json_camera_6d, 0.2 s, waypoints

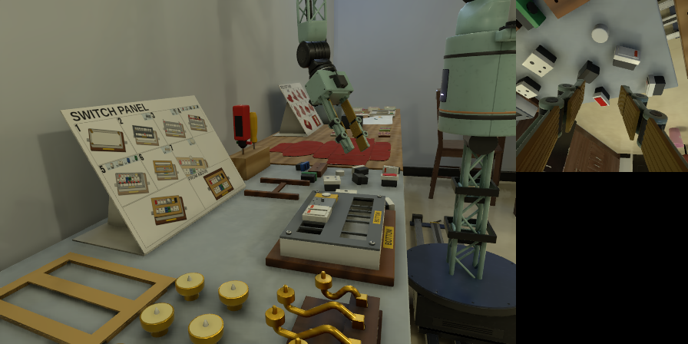R 289 -87 1021, 31 90 -32, 84 -11 53, 54. Base. Camera 304, -5 -96 -26
{"arm": {"position": [0.289, -0.087, 1.021], "rotation": [-0.436, 0.432, 0.790, 0.844, -0.110, 0.526], "gripper": 0.054}, "base": [0.000, 0.000, 0.000]}

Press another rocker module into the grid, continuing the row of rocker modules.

{"arm": {"position": [0.304, -0.074, 1.055], "rotation": [-0.348, 0.447, 0.824, 0.875, -0.163, 0.457], "gripper": 0.054}, "base": [0.000, 0.000, 0.000]}
